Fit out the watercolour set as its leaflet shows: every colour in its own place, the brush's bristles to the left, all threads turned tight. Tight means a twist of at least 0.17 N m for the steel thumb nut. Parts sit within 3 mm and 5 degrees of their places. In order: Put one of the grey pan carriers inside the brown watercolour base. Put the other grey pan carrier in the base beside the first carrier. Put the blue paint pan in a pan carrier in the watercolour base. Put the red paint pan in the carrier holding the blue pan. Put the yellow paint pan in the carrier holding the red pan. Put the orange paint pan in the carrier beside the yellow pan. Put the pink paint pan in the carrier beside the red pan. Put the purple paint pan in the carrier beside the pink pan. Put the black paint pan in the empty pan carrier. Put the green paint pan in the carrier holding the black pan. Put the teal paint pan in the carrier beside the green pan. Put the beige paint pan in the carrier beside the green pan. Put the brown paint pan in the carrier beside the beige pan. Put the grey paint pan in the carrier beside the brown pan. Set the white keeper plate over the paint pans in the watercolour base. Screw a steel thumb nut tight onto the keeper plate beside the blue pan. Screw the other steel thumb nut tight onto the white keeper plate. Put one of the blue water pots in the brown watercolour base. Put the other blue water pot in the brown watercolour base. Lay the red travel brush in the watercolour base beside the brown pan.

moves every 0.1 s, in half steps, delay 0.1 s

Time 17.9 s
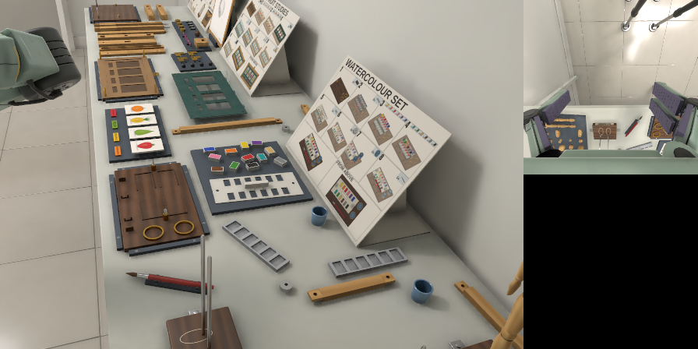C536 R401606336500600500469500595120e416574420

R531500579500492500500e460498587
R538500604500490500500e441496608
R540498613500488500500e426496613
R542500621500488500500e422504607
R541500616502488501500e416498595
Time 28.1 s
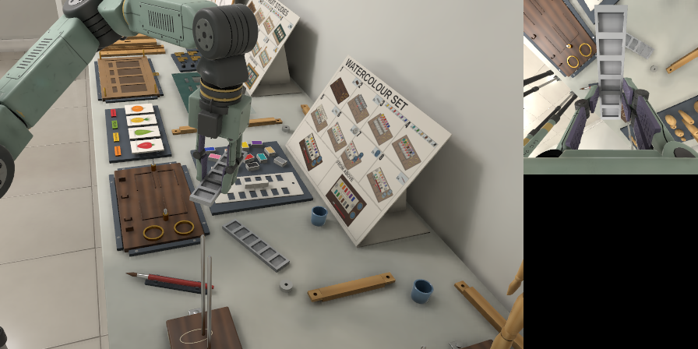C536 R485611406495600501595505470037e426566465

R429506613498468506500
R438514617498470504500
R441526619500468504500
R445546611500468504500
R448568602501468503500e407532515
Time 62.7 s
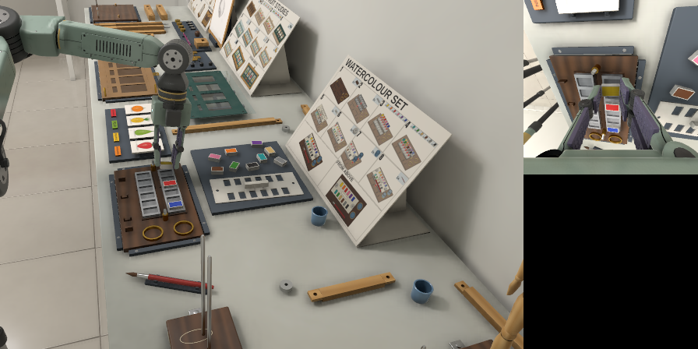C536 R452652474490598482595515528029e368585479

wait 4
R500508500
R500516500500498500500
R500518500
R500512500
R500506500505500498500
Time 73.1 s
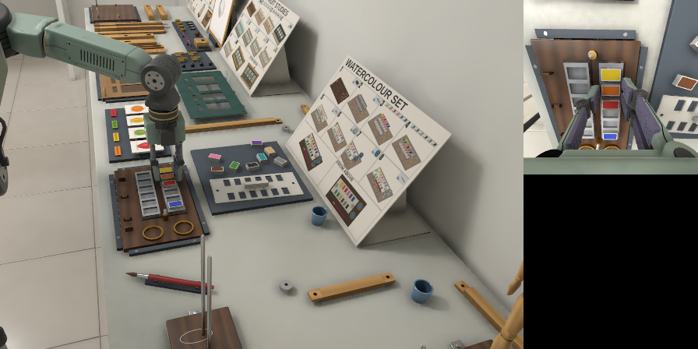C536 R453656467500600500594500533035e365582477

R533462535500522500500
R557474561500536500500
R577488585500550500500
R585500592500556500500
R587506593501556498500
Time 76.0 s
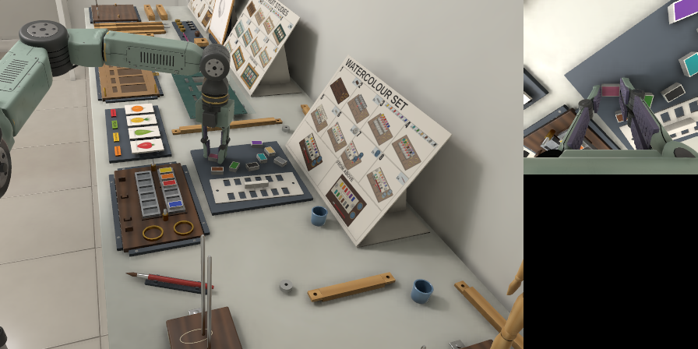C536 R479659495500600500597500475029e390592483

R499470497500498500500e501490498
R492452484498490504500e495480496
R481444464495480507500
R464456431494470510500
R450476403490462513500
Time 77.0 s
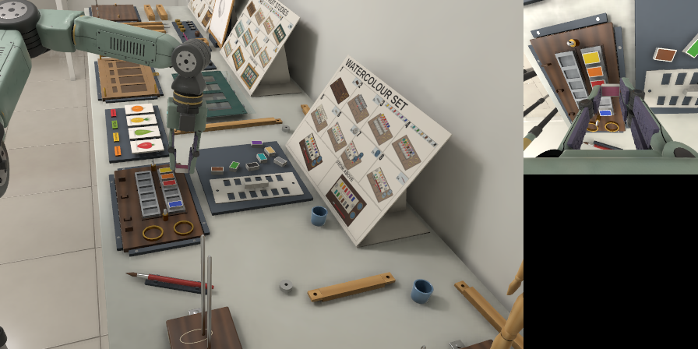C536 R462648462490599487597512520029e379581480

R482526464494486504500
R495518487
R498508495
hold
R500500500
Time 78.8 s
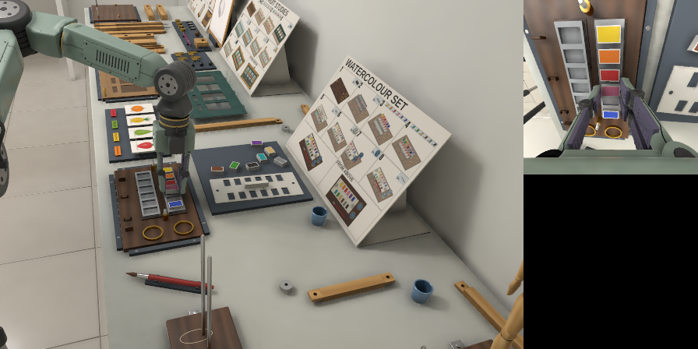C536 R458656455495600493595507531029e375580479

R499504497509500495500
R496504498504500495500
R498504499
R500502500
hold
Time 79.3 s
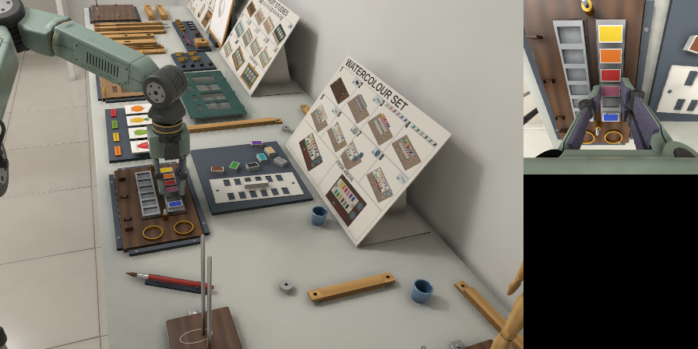C536 R458657454500600500595500531029e373579478

hold
R500500500500500500510
R500500500500500500506
hold
hold
R500490500
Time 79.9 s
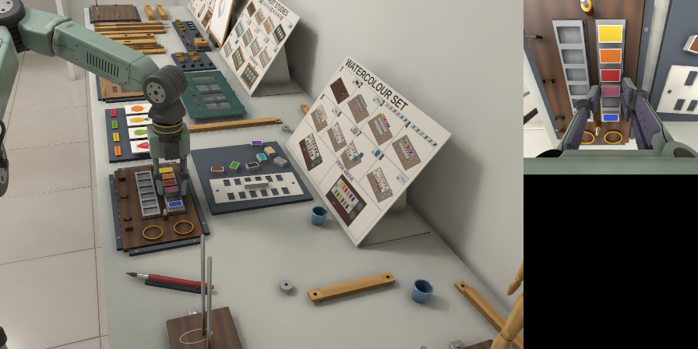C536 R458657454500600500595500531035e373579478

R500472500e494504500
R510460513e497524507
R528462536500502500500e512528512
R549476564500506500500e534518512
R569488588500510500500e553514514
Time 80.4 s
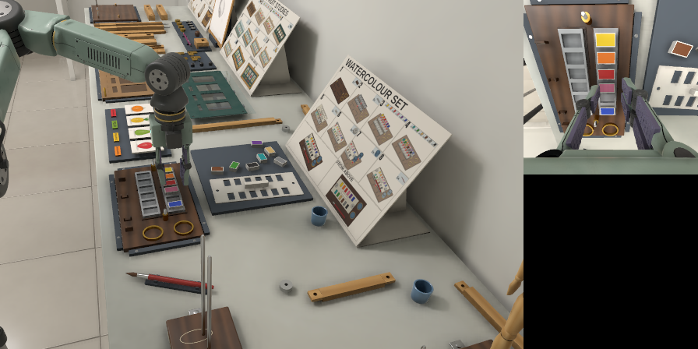C536 R460650458500600500595500531035e373582479

R578498602500510500500e566516513
R582502604502510501500e573520511
R581500606503510499500
R583500607503510499500
R584502609503510499500
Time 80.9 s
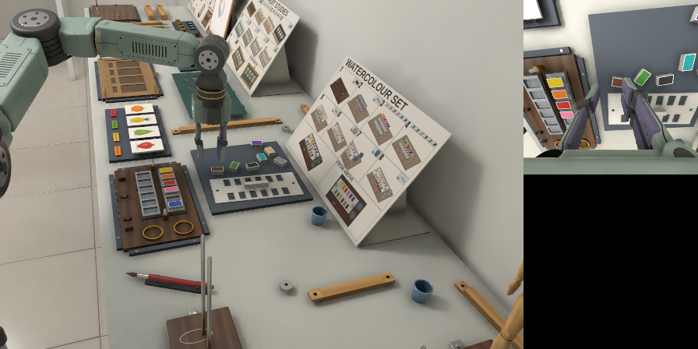C536 R480649482499600499597501522035e390586482

R583502607503510499500
R578502602503510499500e601514482
R577506600503510497500e613514474
R563512578503508497500e594520472
R538522549
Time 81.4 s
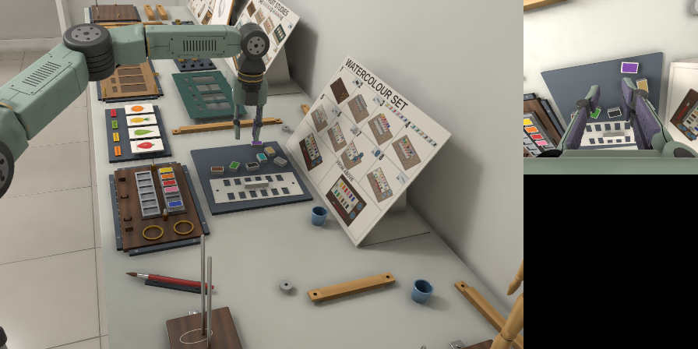C536 R501649509499600498599501514035e417591478

R518522525
hold
R503502503
hold
hold
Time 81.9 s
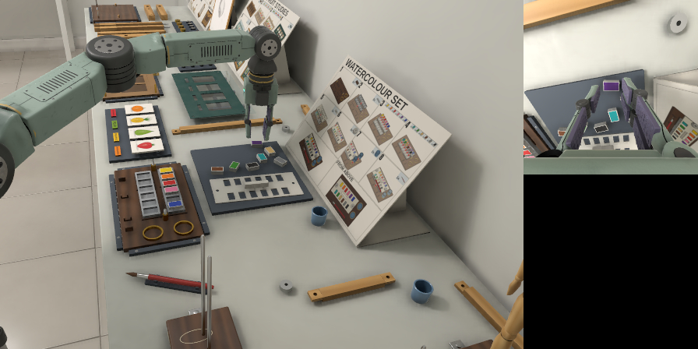C536 R507653516500600500599500512035e426595475

hold
hold
hold
R502498501
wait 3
R500512500
R501524498
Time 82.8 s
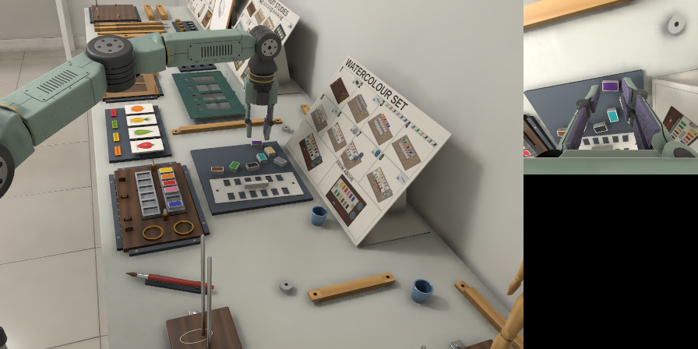C536 R507653516500600500599500512035e426595475

R500530500
R500526500
R500514500
R500506500
hold
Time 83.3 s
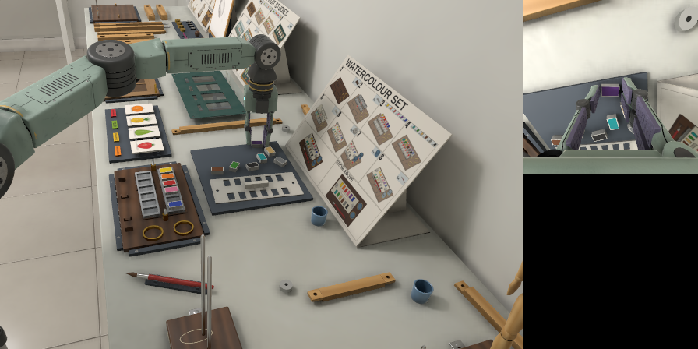C536 R507658516500600500599500512035e426597475

R500502500500500500490
hold
hold
hold
hold
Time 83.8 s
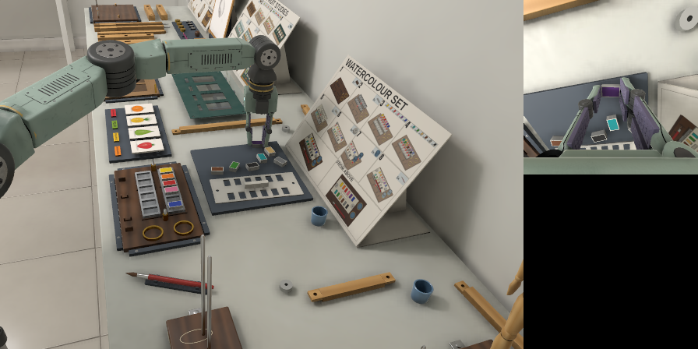C536 R507659516500600500599500512029e426598476

hold
R500500500500500500494
hold
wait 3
R500486500
R498470499
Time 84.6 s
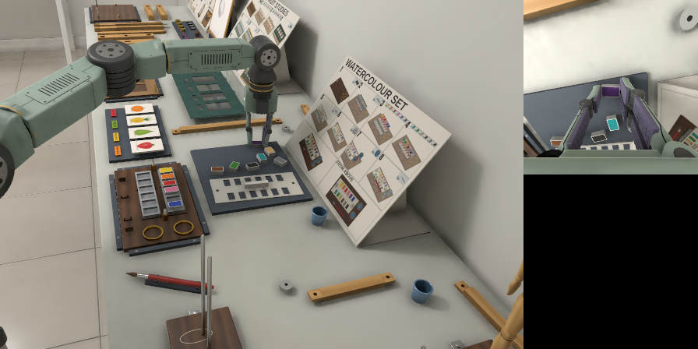C536 R507659516500600500599500512029e426598476

R490450487499500502500
R478444469497496503500
R459456437494494504500
R441476412493492506500
R430492399491492507500
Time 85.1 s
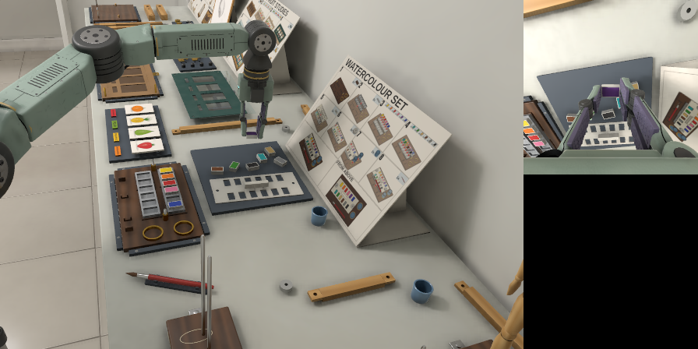C536 R501648507498600498599502515029e420591477

R427496395489492506500
R429500396489492506500
R429500394491492507500
R430500397491492507500
R429500394489490506500
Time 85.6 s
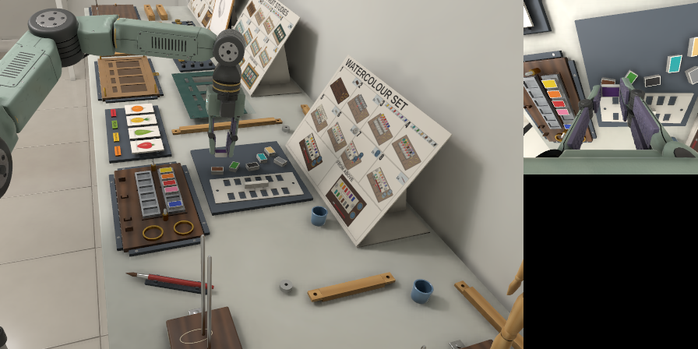C536 R482647480494600492597507521029e398585481

R430500397489490506500
R430502397491492507500e449496498
R436508404491494507500
R442516415491494505500
R463524443492494503500
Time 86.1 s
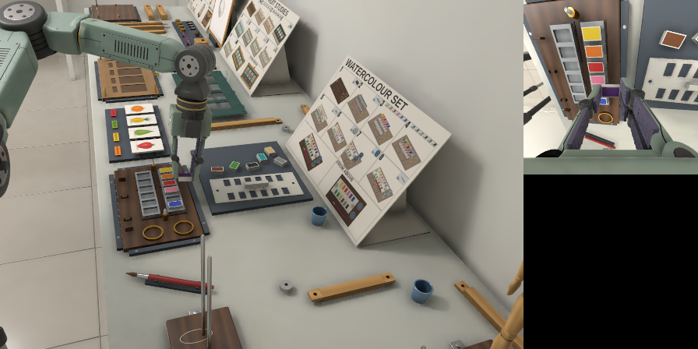C536 R464648455490598485595513528029e383582481

R482526471
R494518489
hold
hold
hold
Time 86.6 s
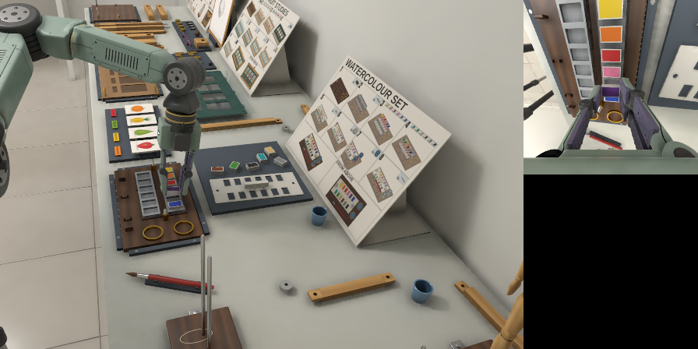C536 R461652449490598482594515529029e379584481

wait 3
R500510500
R500518500
R500518500
R500510500
R500506500505500498500
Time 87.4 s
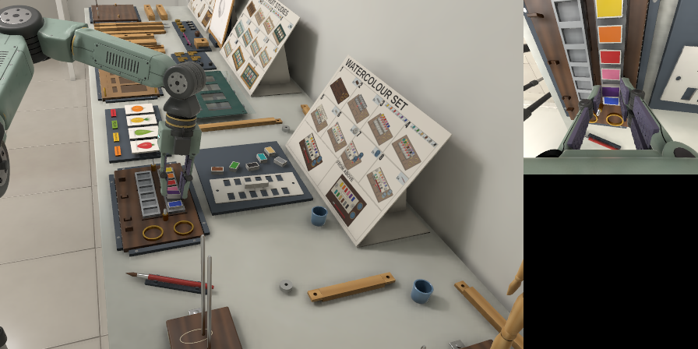C536 R461655449490598482594515529029e380585481

R500504500510500496500
R498502499516500492500
R499502497522498490500
R499504497519498491500
R499506497513500495500
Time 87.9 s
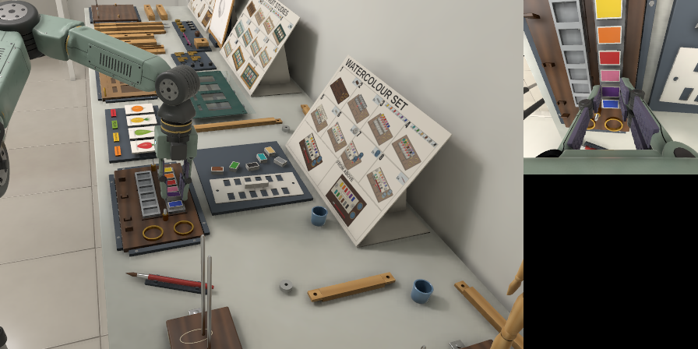C536 R460656449495600493595507531029e378581480

R499506497507500494500
R498504499505500493500
R498502499
hold
hold
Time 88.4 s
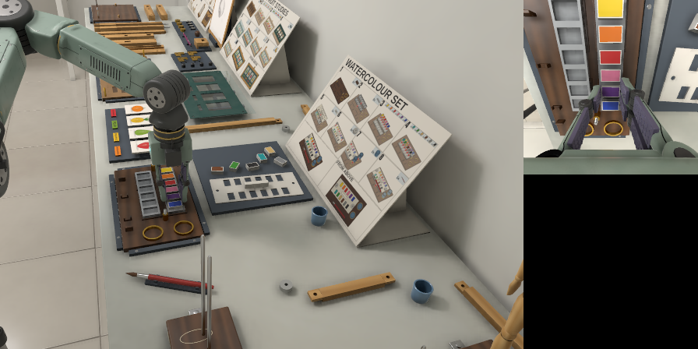C536 R460657448500600500595500531029e377580479

hold
R500500500500500500510
R500500500500500500506
hold
hold
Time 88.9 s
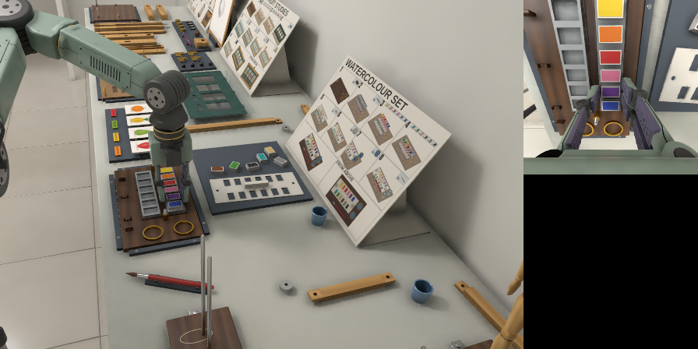C536 R460657448500600500595500531035e377580479

R500496500
R500480500
R503464503500502500500
R515460515500516500500
R535468530500534500500
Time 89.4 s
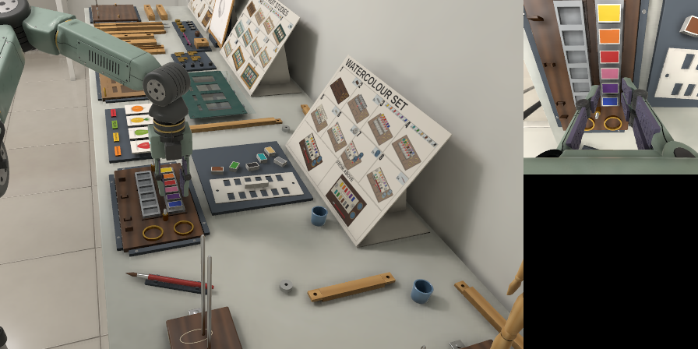C536 R460652449500600500595500530035e376578478

R556482547499552502500
R570494562500566500489
R575500569500572500500e561538515
R575502569502572501500e564538512
R579502570503572499500
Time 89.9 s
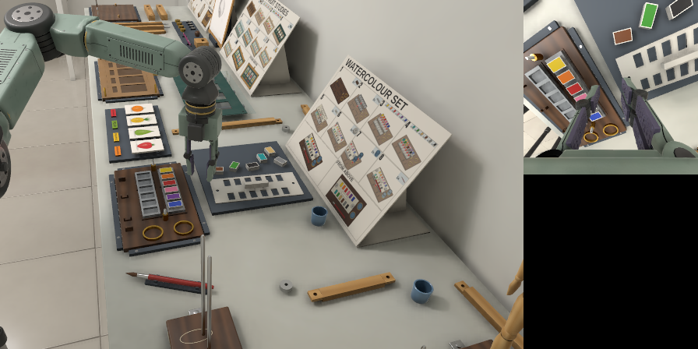C536 R476649463499600499598500478035e386583481

R577502569503572499500
R575500569501572498500
R575500569501572498500
R572506565503568499500
R563514557503560499500
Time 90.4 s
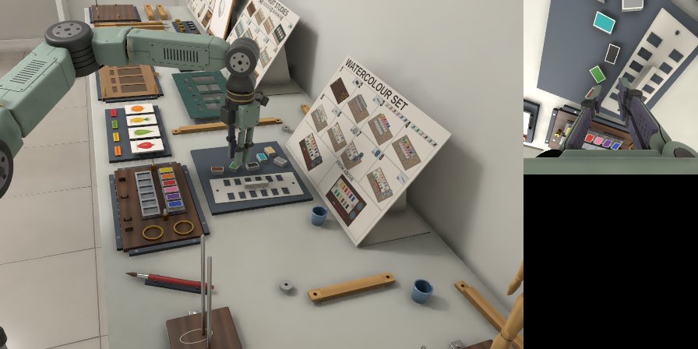C536 R497649480499600499565500424024e405590481

R541520537503540499500
R524520521502524496500
R511514509
R503506503503504499500
hold
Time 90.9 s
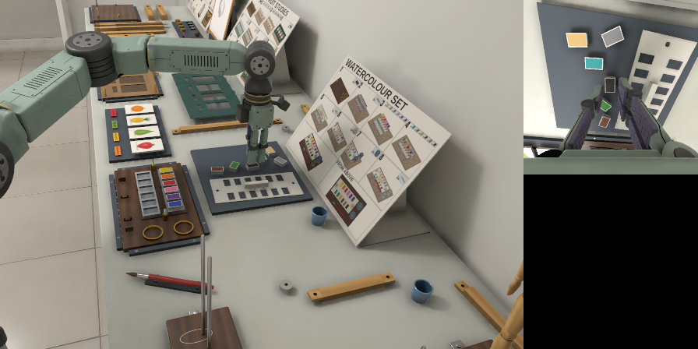C536 R505653487500600499542500409024e415595479

hold
hold
R499512502
R499524502
R499530502
R500524500
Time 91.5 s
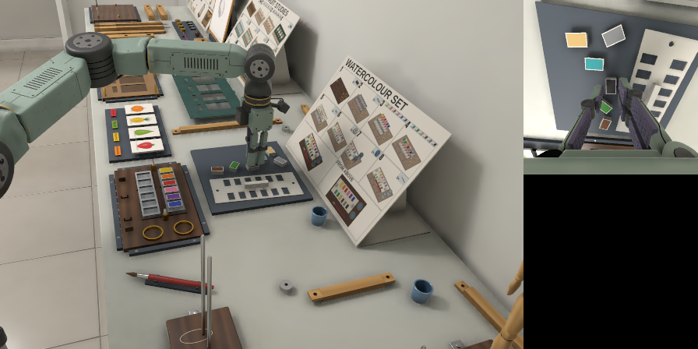C536 R504655487500600500542501409024e415596480

R500514500
R500506500
hold
R500500500498500499490
R500500500
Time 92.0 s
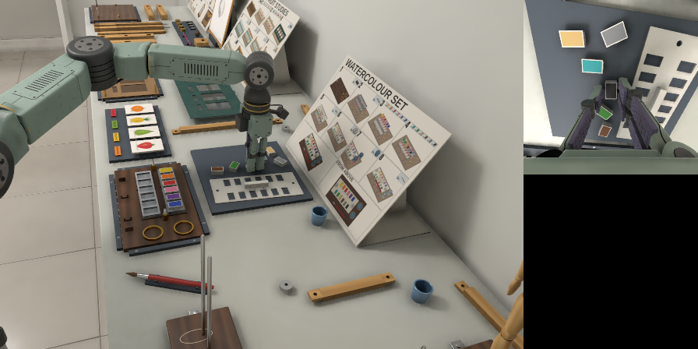C536 R504659488500600500542501409024e415597480

R500502500500500500500
hold
hold
hold
R500502500500500500494
hold
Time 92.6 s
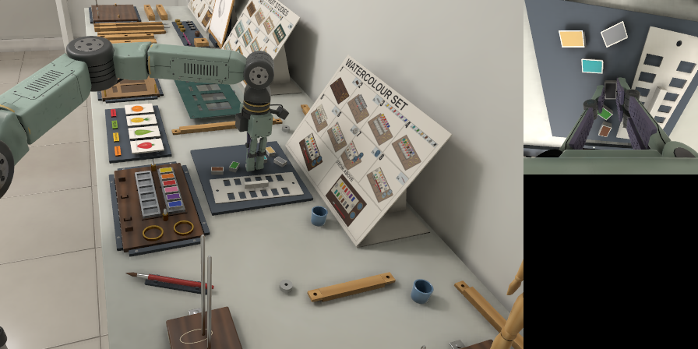C536 R504659488500600500542500409018e414597480

hold
hold
hold
R500486500
R498470499500504500500
R494454493501522498500
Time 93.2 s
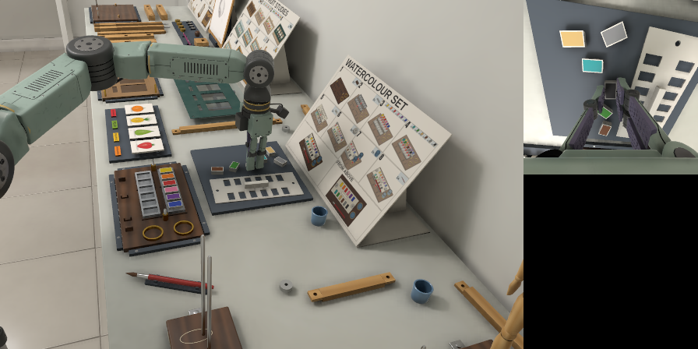C536 R504657487500600500542500409018e414597480

R487450486503546499500
R470460472503568497500
R456474460503586497500
R448488454503590497500
R447494450502592496500
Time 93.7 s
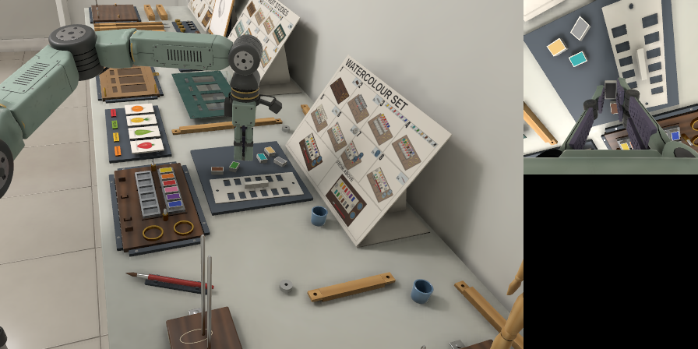C536 R497647481503600503489503401018e407592481

R444498446500592496500
R444500446500594496500
R444502448500594496500e443530506
R444502448497594497500
R444500446495592496500
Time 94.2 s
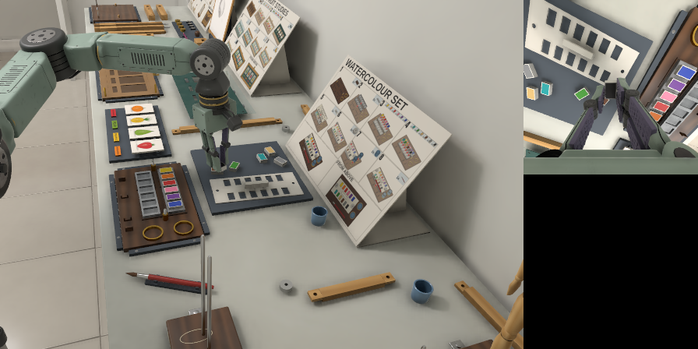C536 R483647468509600499419507441018e390596484

R444500446495594496500
R444502446495592496500
R444500446494594498500
R444500446494594500500
R444500448494592500500
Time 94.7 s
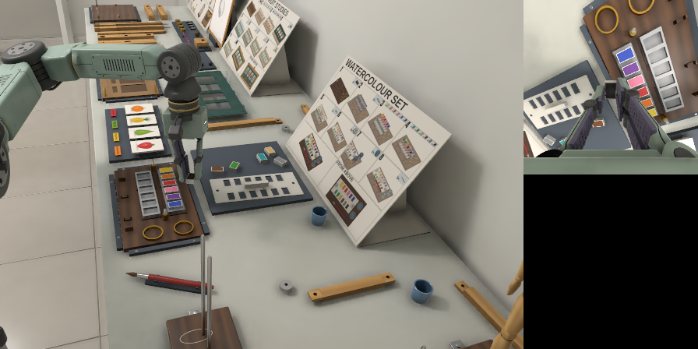C536 R468647454507599488403510522018e378604484

R444502448493592501500e481506499
R442504447493594501500e484492497
R447510452493588501500e493488497
R454518459493578501500e497486497
R470522472495556502500e498488499
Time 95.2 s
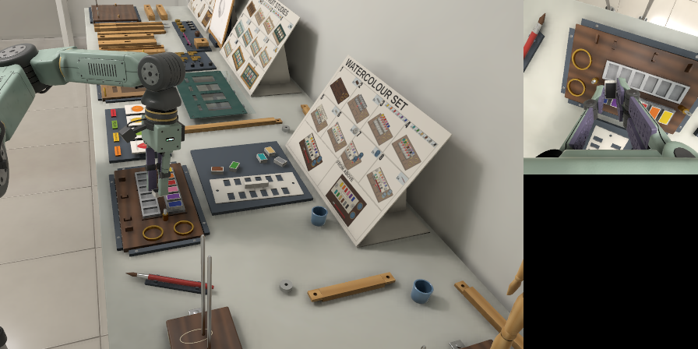C536 R453648441495598482448513585018e374605483

R483522484497532503500e506504500
R492516492499516502500e504508502
Re502504501
hold
hold
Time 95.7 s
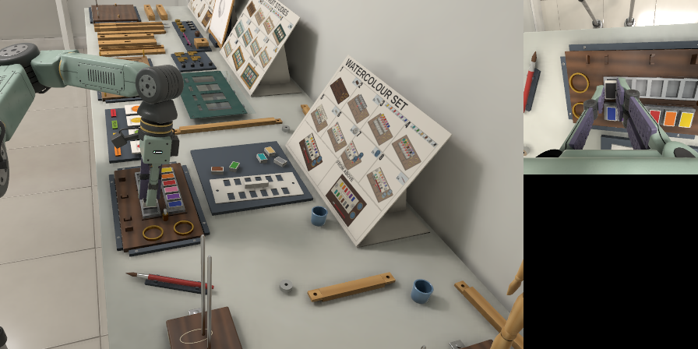C536 R450652438489598482468514594018e374605483

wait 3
R500508500
R500516500
R500518500
R500512500
R500506500505498498500
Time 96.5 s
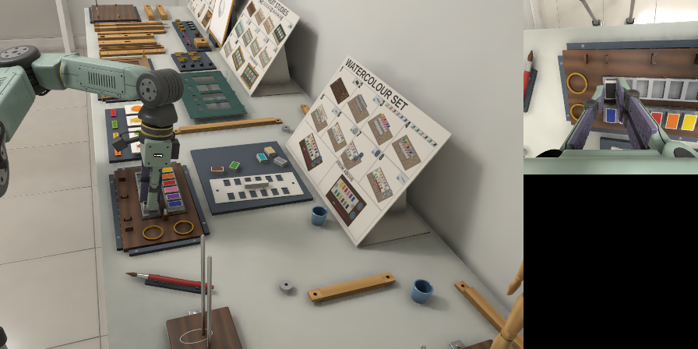C536 R450655438489598482468514594018e374606483

R499502502511498494500
R498502499517498490500
R499504497520500489500
R500504496518500493500
R499504497513500495500
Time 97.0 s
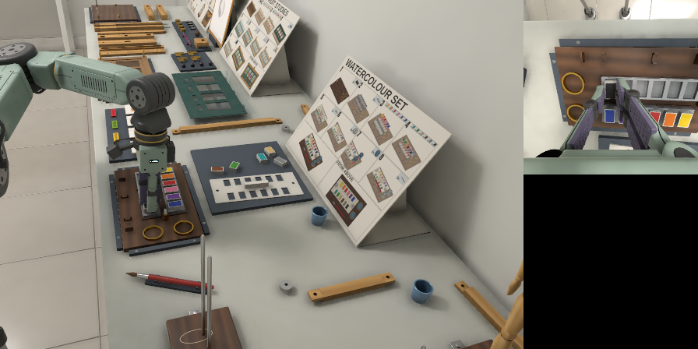C536 R450656438496600493467505594018e373604483

R497506497509500495500
R498504499504500495500
R498502499
hold
hold
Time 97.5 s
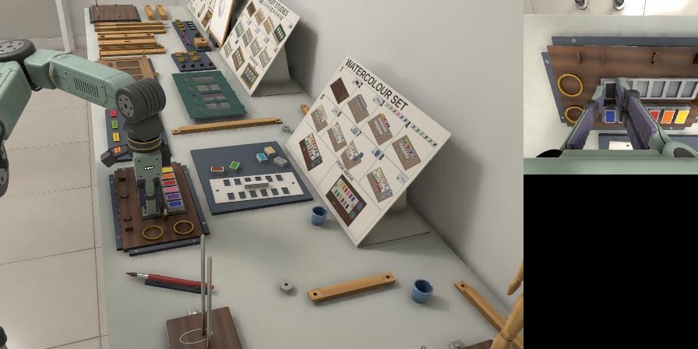C536 R450657437500600500467500595018e372603483

hold
R501500498500500500510
R501500498500500500506
R500500500
hold
R500490500
